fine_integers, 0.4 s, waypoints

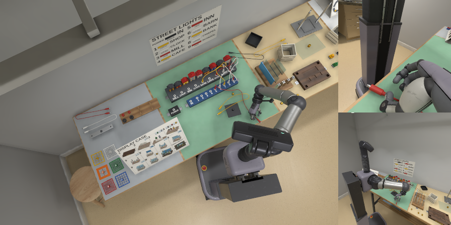R 300 -249 26, -52 -28 -81, -47 88 0, 11, tips 14 23 90, 15 55 92, 5 37 63, -8 34 55. Base. Camera -15 272 1687, 28 3 -96, -20 -98 -9
29959,-24916,2606,6169,-24455,1967,1054,1445,2298,9035,1489,5541,9161,475,3684,6259,-832,3355,5548,0,0,0

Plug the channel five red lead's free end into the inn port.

27919,-26218,-360,6274,-24510,2037,1069,1371,2229,9025,1486,5526,9162,469,3691,6275,-834,3354,5558,-2,0,-4
